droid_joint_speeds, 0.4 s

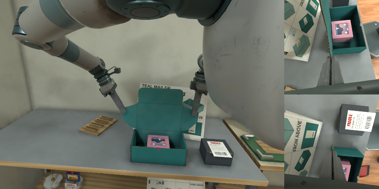R joints 87 21 -116 93 -94 59 -5, 606 -66 200, 1 8 -100, -98 20 0, 2. L joints 79 46 -107 72 123 -56 -84, 659 286 193, -4 -49 -87, -100 9 0, 2. Torso joints 930. Base. Camera -173 260 561, 94 -8 -32, -7 -100 3

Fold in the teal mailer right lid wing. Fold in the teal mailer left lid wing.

[0.00, -0.03, 0.00, 0.19, -0.22, 0.05, 1.29, 1.00, 0.35, 0.22, -0.60, 0.78, -0.64, 0.93, 1.64, 1.00, -0.004, 0.000, 0.000, 0.000]
